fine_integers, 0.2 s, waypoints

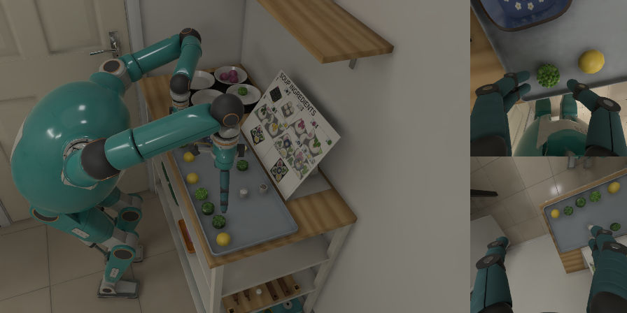R 469 -407 312, 0 0 -100, 0 100 0, 126, tips 0 -75 146, 12 74 147, -12 74 147. L 344 77 54, 0 0 -100, 1 -100 0, 58, tips 0 38 145, 12 -37 146, -12 -37 147. Base. Camera 406 -1057 1039, 10 71 -69, 100 -7 7
46923,-40663,31217,10,31378,65,12610,0,-7490,14558,1151,7364,14674,-1151,7364,14674,34403,7750,5413,31390,155,-3,5786,0,3812,14550,1151,-3675,14643,-1152,-3693,14685,0,0,0

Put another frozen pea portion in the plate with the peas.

46928,-40661,31215,10,31379,66,12610,0,-7487,14559,1152,7360,14675,-1151,7360,14675,34370,7786,3290,31413,154,116,5957,0,3915,14550,1152,-3798,14643,-1152,-3815,14684,-1,-4,-1
